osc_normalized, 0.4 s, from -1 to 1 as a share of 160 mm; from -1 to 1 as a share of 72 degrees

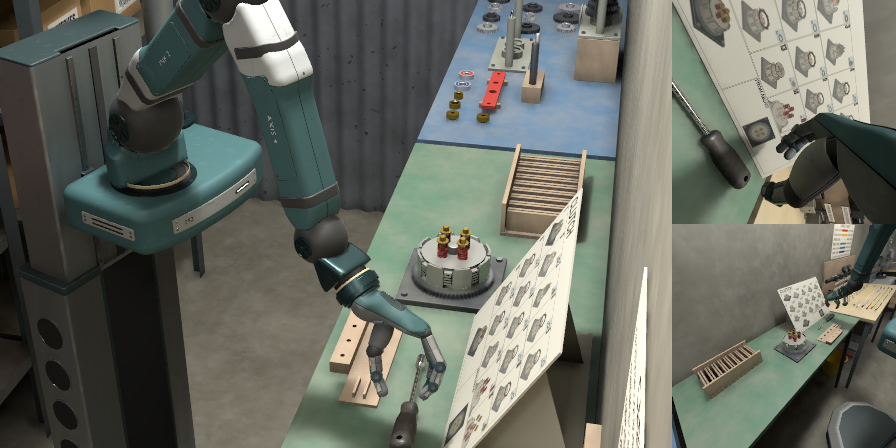R 585 -89 99, 27 -43 -86, 92 38 10, 43, tips 15 18 124, 24 76 125, 7 77 125. Base. Camera 1182 -1097 1041, -50 71 -50, 83 56 -2

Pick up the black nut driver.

[-0.001, 0.000, -0.214, 0.000, 0.000, 0.000, 0.10, 0.000, 0.000, 0.000, 0.000, 0.000, 0.000, 0.000, 0.000, 0.000, 0.000, 0.000, 0.000]
